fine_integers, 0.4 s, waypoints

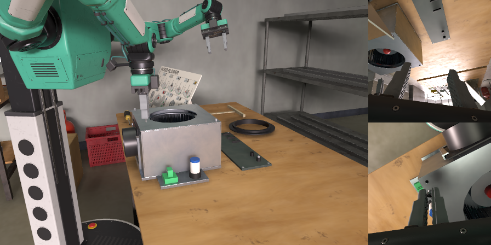R 378 -176 210, 0 0 -100, -15 99 0, 7. L 562 268 366, 16 -57 -80, 98 0 20, 56. Base. Camera 637 -953 439, -17 94 -30, 98 17 -3
37807,-17610,20990,-2284,31314,-67,741,56174,26758,36631,18615,17429,-3902,5557,0,0,0

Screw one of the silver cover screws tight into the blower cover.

37015,-18042,20086,-2660,31313,-93,0,56236,26846,36605,18616,17515,-3873,5557,33,22,-6
